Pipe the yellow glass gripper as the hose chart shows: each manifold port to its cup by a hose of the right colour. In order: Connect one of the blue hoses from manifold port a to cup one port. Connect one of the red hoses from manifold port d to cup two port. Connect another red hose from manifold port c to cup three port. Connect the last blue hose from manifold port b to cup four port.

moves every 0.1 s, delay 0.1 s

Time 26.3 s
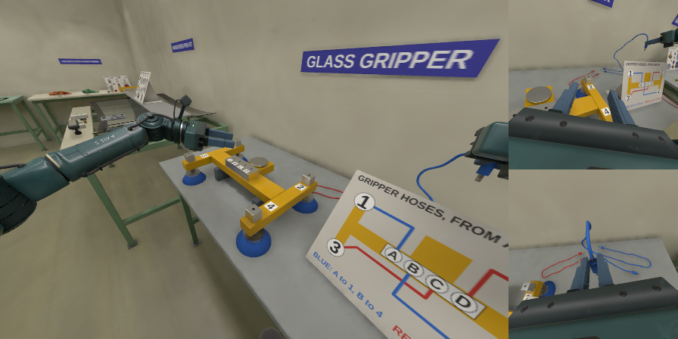C532 R612540321554554565577500436014e633530234 L484549372595524518518500402055e394546298

hold
hold
hold
hold
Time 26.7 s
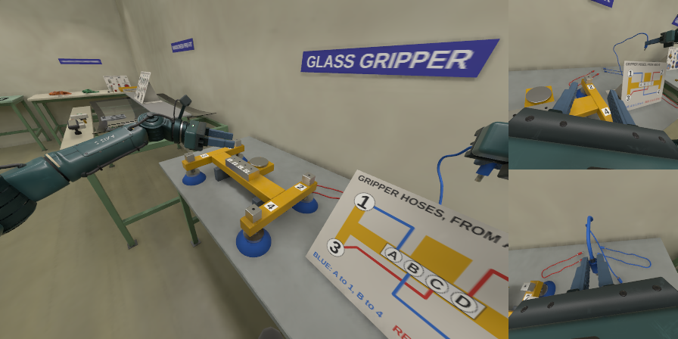C532 R612540321554554565577500436014e633530234 L484549372595524518518500402055e394546298

hold
hold
hold
hold
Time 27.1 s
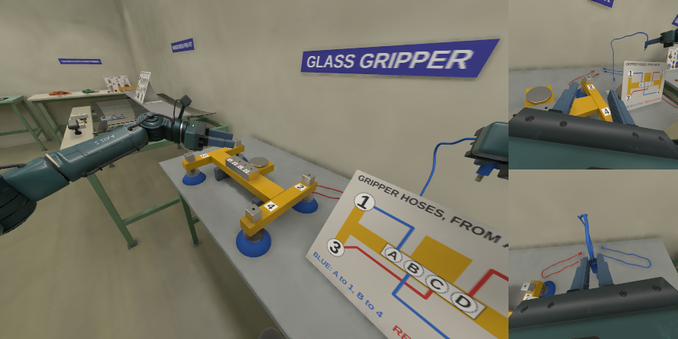C532 R612540321554554565577500436014e633530234 L484549372595524518518500402055e394546298

hold
hold
hold
hold
